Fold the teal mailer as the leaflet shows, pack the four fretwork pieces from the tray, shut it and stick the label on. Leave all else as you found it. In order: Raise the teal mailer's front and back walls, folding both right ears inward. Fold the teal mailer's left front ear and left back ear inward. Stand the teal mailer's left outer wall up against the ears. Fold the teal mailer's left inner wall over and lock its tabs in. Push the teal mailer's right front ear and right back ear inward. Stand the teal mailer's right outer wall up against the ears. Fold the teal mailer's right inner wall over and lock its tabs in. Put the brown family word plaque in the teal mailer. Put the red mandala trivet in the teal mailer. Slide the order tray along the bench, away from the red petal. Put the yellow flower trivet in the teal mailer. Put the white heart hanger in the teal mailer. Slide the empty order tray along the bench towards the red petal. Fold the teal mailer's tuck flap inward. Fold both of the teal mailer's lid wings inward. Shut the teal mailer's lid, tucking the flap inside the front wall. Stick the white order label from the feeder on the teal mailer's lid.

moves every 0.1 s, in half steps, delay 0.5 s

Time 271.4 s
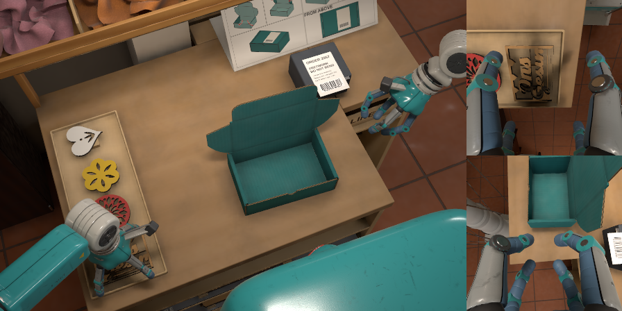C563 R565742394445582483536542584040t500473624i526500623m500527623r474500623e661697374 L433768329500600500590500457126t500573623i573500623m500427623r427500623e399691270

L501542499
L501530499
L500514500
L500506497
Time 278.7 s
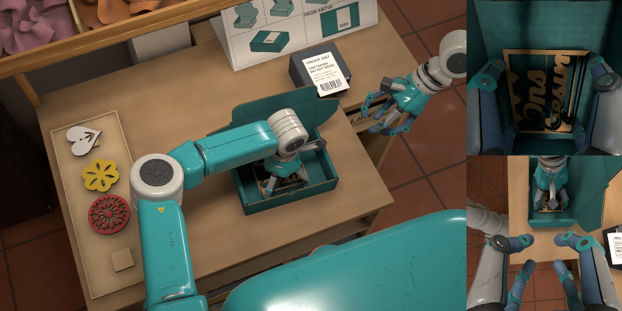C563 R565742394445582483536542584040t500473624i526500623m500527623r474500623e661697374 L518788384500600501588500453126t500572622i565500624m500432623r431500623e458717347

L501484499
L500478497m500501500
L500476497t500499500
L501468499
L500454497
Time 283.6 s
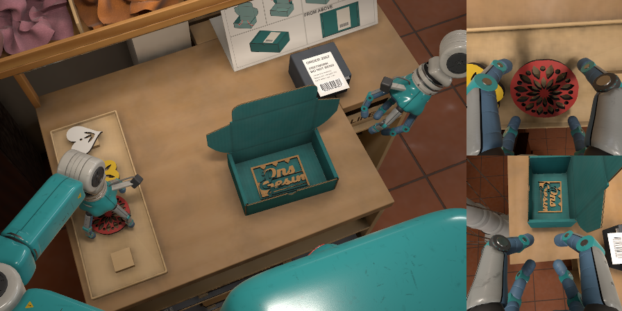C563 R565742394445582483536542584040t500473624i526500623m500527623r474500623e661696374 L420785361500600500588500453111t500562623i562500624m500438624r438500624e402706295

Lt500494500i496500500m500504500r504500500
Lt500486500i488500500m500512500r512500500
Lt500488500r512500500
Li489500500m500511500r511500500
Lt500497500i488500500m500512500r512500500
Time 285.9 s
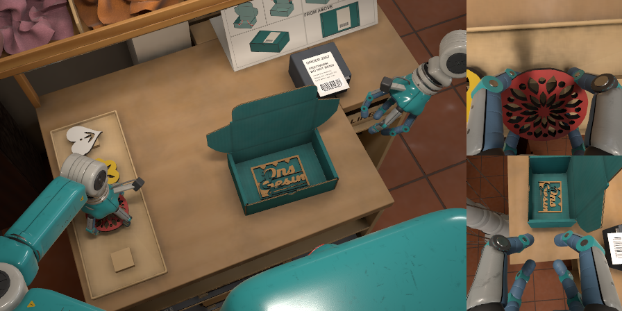C563 R565742394445582483536542584040t500473624i526500623m500527623r474500623e661696374 L420785361500600500588500453072t500547623i538500622m500462622r462500622e402706295

hold
hold
L524478497
L548460493
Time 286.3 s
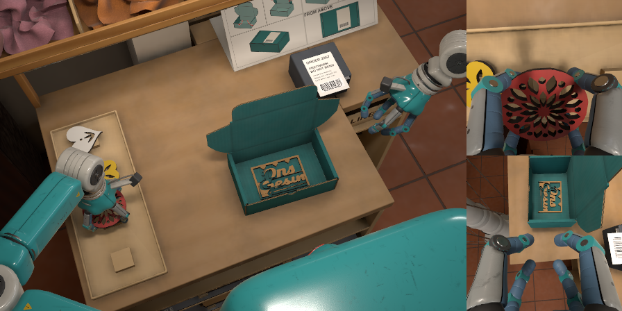C563 R565742394445582483536542584040t500473624i526500623m500527623r474500623e661696374 L420777361500600500588500453072t500547623i538500622m500462622r462500622e401702294

L557452494
L558454495500502500500
L566470504
L577486516
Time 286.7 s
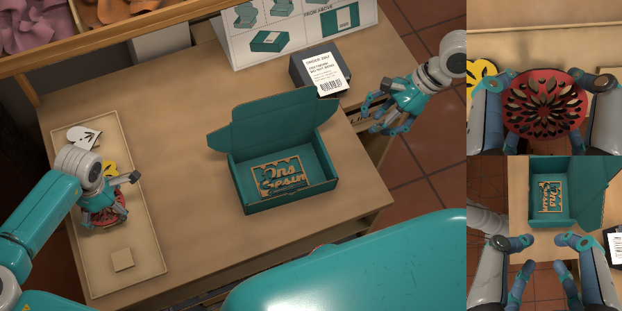C563 R564743394445582483536542584040t500473624i526500623m500527623r474500623e661696374 L422775360500600500588500453072t500547623i538500622m500462622r462500622e401702294

L581492520
L581494520
L581494520
L583494519
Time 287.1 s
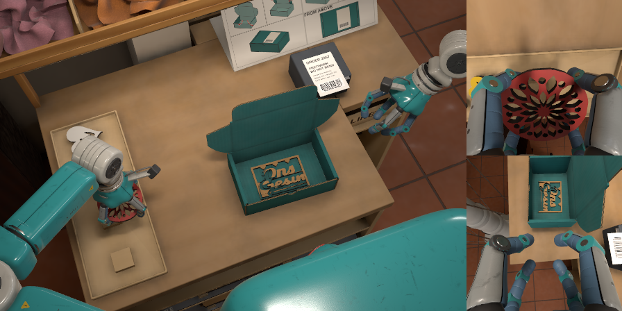C563 R565742394445582483536542584040t500473624i526500623m500527623r474500623e661696374 L435767360500600500588500452072t500547623i538500622m500462622r462500622e402699297

L581494520
L581494520
L581496520
L583496519
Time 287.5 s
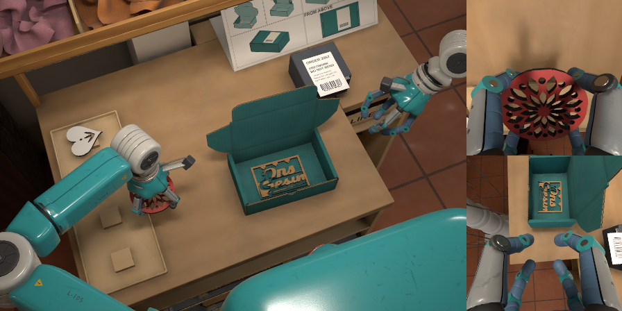C563 R565742394445582483536542584040t500473624i526500623m500527623r474500623e661696374 L453766365500600500588500452072t500547623i538500622m500462622r462500622e408702309

L590498523
L598498529
L601500529
L602502528
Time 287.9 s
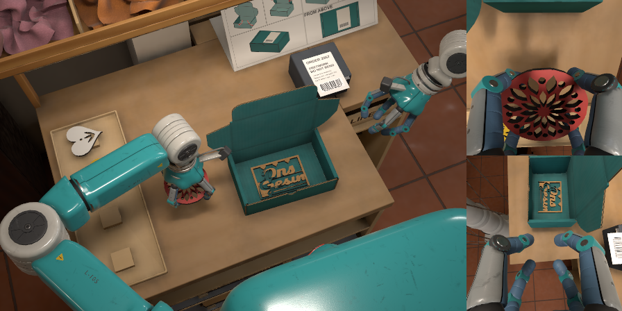C563 R565742394445582483536542584040t500473624i526500623m500527623r474500623e661696374 L471765369500600500588500452072t500547623i538500622m500462622r462500622e417704322

L602502528503500500500
L599504530
L590520529
L574536524
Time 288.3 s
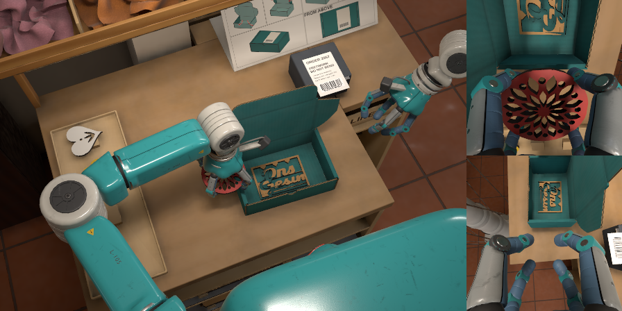C563 R565743394445582483536542584040t500473624i526500623m500527623r474500623e661696374 L492766375500600500588500452072t500547623i538500622m500462622r462500622e431706336

L543544514
L514548503
L500548500
L499546501
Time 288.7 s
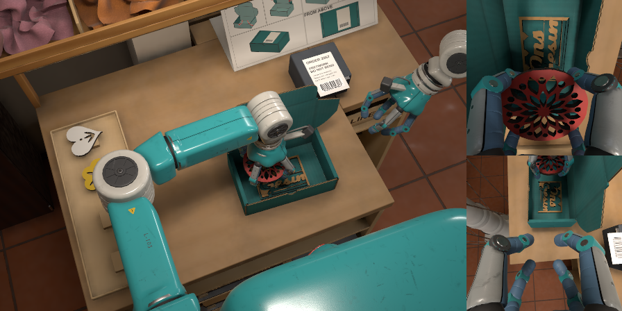C563 R565742394445582483536542584040t500473624i526500623m500527623r474500623e661696374 L513768382500600500588500452072t500547623i538500622m500462622r462500622e451708345

L499540501
L500530500
L500516497
hold
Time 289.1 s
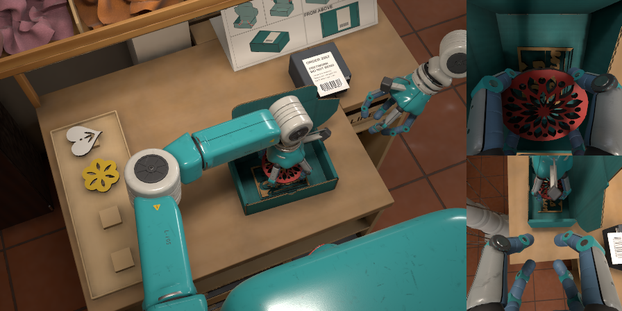C563 R564742394445582483536542584040t500473624i526500623m500527623r474500623e661696374 L519779384500600500588500452072t500547623i538500622m500462622r462500622e458714347

Li483500497m499517497r518500497
hold
Lt500490499i487500498m499513498r514500498
Lt500496500i495500500m500505500r505500500
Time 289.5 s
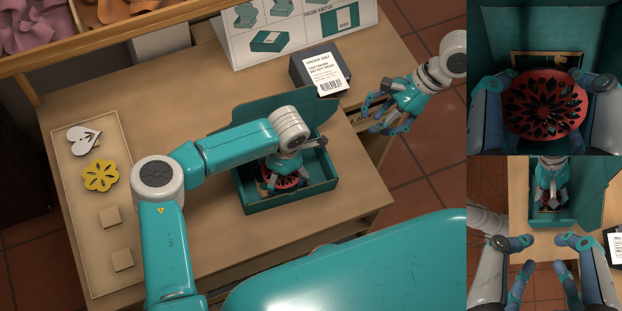C563 R565742394445582483536542584040t500473624i526500623m500527623r474500623e661696374 L519786384500600500588500452072t500547623i538500622m500462622r462500622e458718346

Lt500501500i500500501m500499500r499500500
Lt500502500i501500500m500498500r499500500
Lt500502500i502500500m500498500r498500500
Lt500503500i503500500m500497500r498500500
Lt500512500i516500500m500484500r484500500
Lt500516500i523500500m500479501r477500500
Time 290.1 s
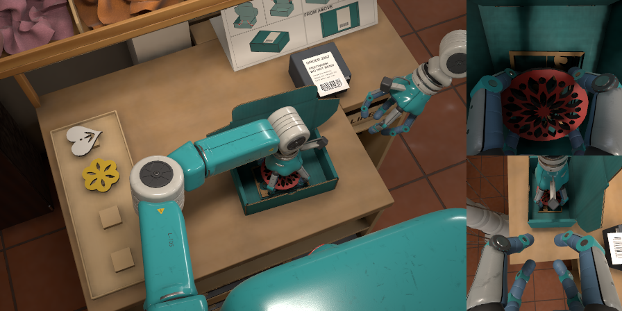C563 R565742394445582483536542584040t500473624i526500623m500527623r474500623e661696374 L519786384500600501588500452076t500549623i541500622m500460622r459500622e458718346

Lt500509500i515500500m500485500r484500500
Lt500499500i506500500m500494500r494500500
hold
Li499500500
hold
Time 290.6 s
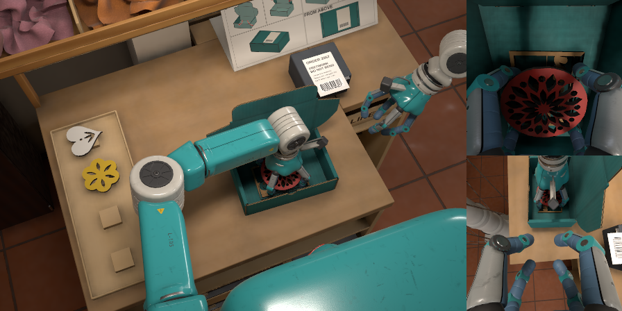C563 R565742394445582483536542584040t500473624i526500623m500527623r474500623e661696374 L519786384500600501588500452102t500561623i555500623m500446623r446500623e458718346

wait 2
L501488499
L501480499
L500476497
L500472497
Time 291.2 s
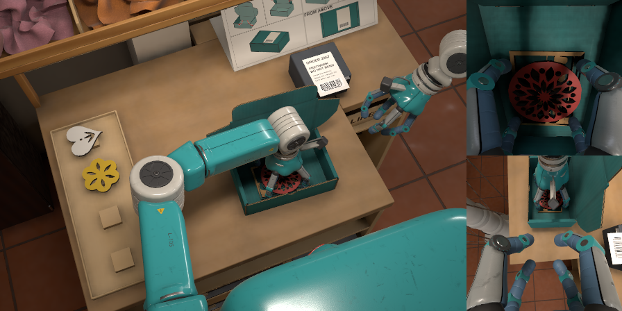C563 R565742394445582483536542584040t500473624i526500623m500527623r474500623e661696374 L519786384500600501588500452107t500560623i560500623m500440623r439500623e458718346

L502444496
L502418493
L500438494
hold
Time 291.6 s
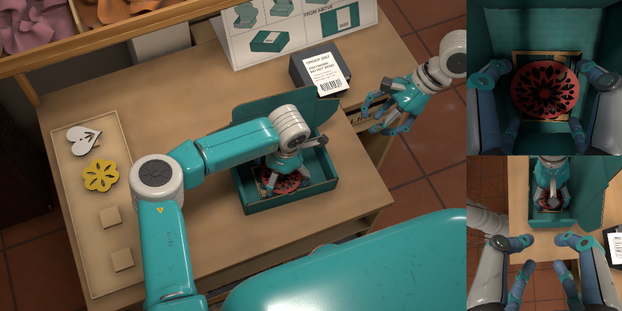C563 R565742394445582483536542584040t500473624i526500623m500527623r474500623e661696374 L519783384500600501588500452107t500560623i560500623m500440623r439500623e458716346

hold
hold
L465478486t500497500i495500500m500505500r505500500
L429462473t500489500i487500500m500513500r513500500
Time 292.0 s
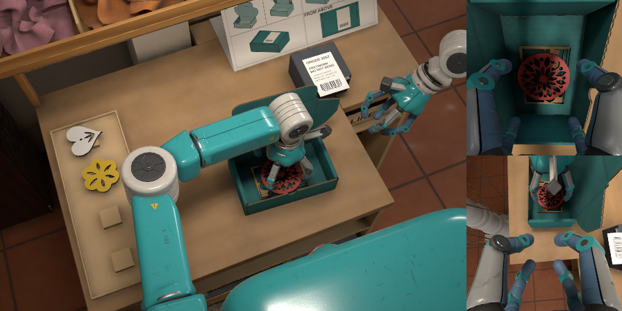C563 R565742394445582483536542584040t500473624i526500623m500527623r474500623e661696374 L519771383500600501588500452107t500560623i560500623m500440623r439500623e456709347

L415470470t500489500i487500500m500513500r513500500
L416486472t500492500i487500500m500513500r513500500
L419494474t500495500i488500500m500512500r513500500
L419494474499500501500t500496500i495500500m500505500r505500500
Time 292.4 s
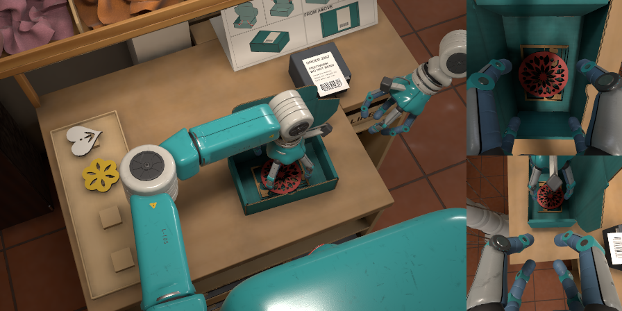C563 R565743394445582483536542584040t500473624i526500623m500527623r474500623e661696374 L514768382500600501588501452102t500558623i558500623m500443623r442500623e453708346

L419494474t500494500i495500500m500505500r505500500e434500455
L419496474t500493500i497500500m500503500r503500500
L419496474t500498500i494500500m500506500r506500500
L420494476500502500500t500489498i481500496m500519496r520500496
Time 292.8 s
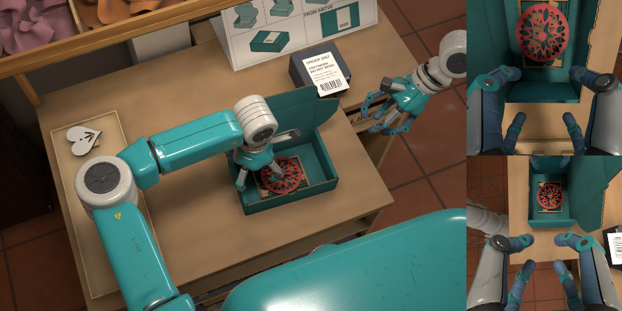C563 R565743394445582483536542584040t500473624i526500623m500527623r474500623e661696374 L497765377500600501588500452078t500548623i543500623m500457623r456500623e436705338

L423504476500514500500t500498500i498500500m500502500r502500500
L426510482500526500500t500488498i489500497m500511497r511500497
L427514483499532501500t500501501i509500502m500491502r491500502
L427516483499532501500
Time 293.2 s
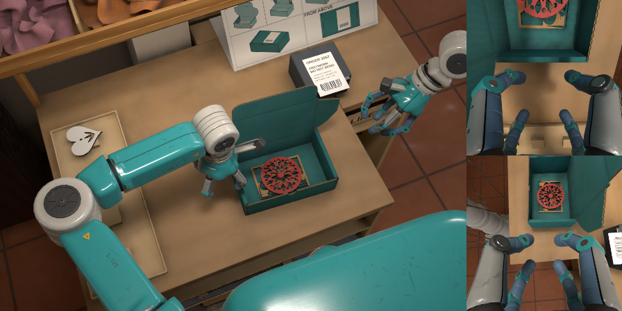C563 R565742394445582483536542584040t500473624i526500623m500527623r474500623e661698374 L479765372500600501588501452067t500542623i538500623m500462623r462500623e422705328

L426516482500532500500t500505501
L426516482500532500500
L427514483500532500500
L427514483499532501500
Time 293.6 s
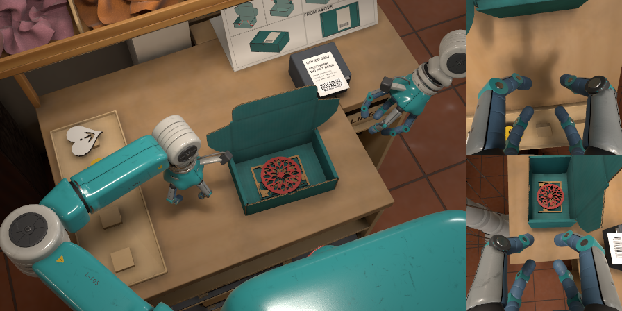C563 R565742394445582483536542584040t500473624i526500623m500527623r474500623e661698374 L463767367500600501579501439048t500533622i529500621m500471621r471500621e412705316

L427514483499532501500
L427516483500532500500
L427516483500532500500
L433512483500532500500
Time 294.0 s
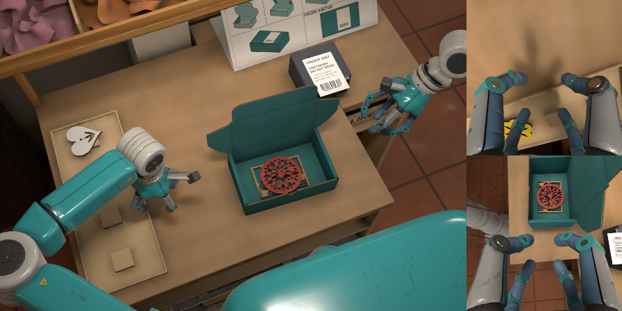C563 R565742394445582483536542584040t500473624i526500623m500527623r474500623e661698374 L444771363500600501560500420062t500538623i538500623m500462623r463500623e405705305

L459506489500520500500
L487500495
hold
hold
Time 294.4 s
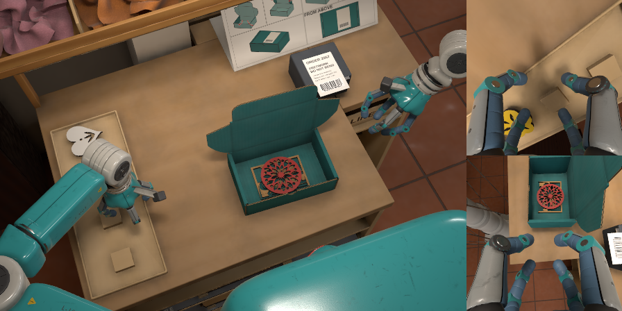C563 R565742394445582483536542584040t500473624i526500623m500527623r474500623e661698374 L430775360500600500541500409062t500538623i538500623m500462623r463500623e402704296

L493512501
L486526502
L481530504
L484528504
L490524501
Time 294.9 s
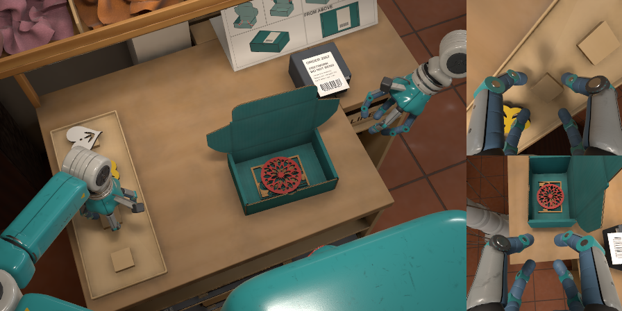C563 R565743394445582483536542584040t500473624i526500623m500527623r474500623e661698374 L425776359500600500533500406062t500538623i538500623m500462623r463500623e401704293

L497518500
L501516499
L501516499
hold
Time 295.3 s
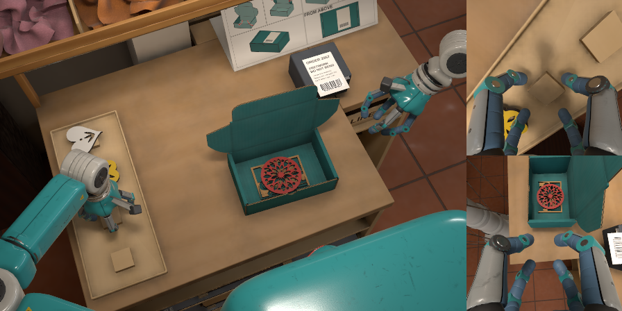C563 R565742394445582483536542584040t500473624i526500623m500527623r474500623e661698374 L422782360500600500533500406062t500538623i538500623m500462623r463500623e401707293

L500500497
hold
L501498499
Lt500496500i496500500m500505500r505500500
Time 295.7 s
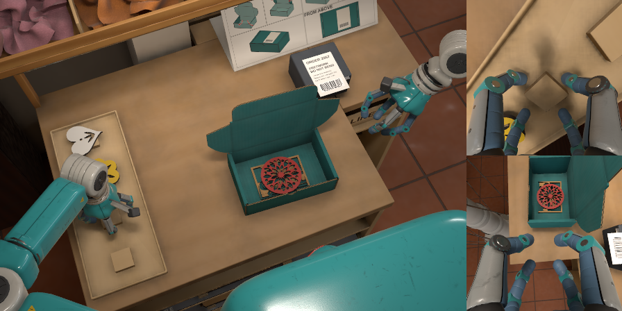C563 R565742394445582483536542584040t500473624i526500623m500527623r474500623e661698374 L421787360500600500533500406062t500538623i538500623m500462623r463500623e401710294

Lt500495500i495500500
Lt500495500i495500500m500505500r506500500
Lt500495500i495500500m500506500r506500500
Lt500495500i495500500m500505500r506500500
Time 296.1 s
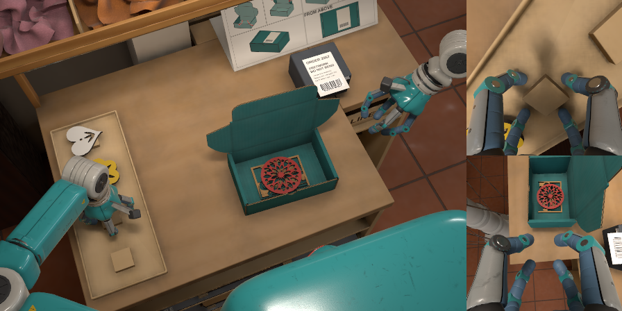C563 R565742394445582483536542584040t500473624i526500623m500527623r474500623e661698374 L421788360500600500533500406062t500538623i538500623m500462623r463500623e401710294

Lt500495500i495500500m500506500r506500500
Lt500495500i495500500m500506500r501500500
Lt500500499i495500500m500506500
Lt500501500i495500500m500506500
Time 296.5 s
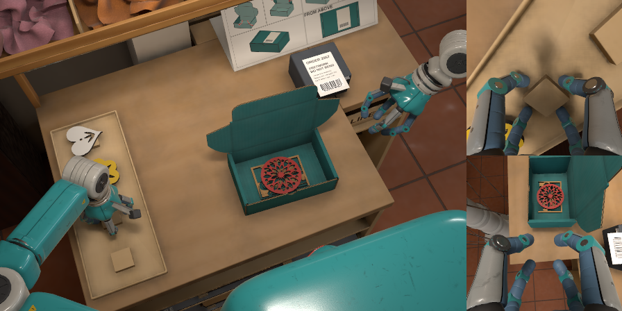C563 R565742394445582483536542584040t500473624i526500623m500527623r474500623e661698374 L421788360500600500533500406051t500532623i533500623m500468623r469500623e401710294

Li494500500m500501500
Lt500496499i496500498m500505498r506500498
Lt500490497i489500495m500512495r514500495
Lt500486495i481500491m500520491r521500492
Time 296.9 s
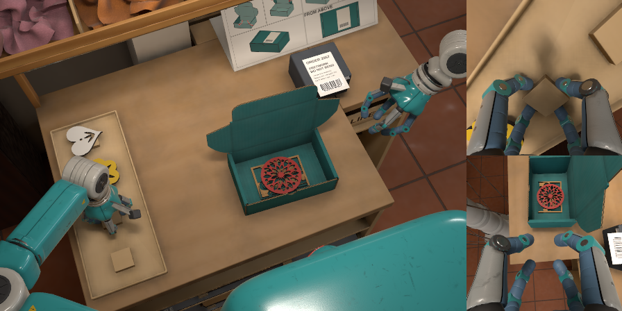C563 R565742394445582483536542584040t500473624i526500623m500527623r474500623e661698374 L421788360500600500533500406042t500529624i527500623m500474624r471500624e401710294

Lt500486495i480500491m500522490r522500492
Lm500521490
hold
L500496497r521500491
L503496492e499492496
L505496485e497492491
L506496483e497494491
L508496479
L513496466
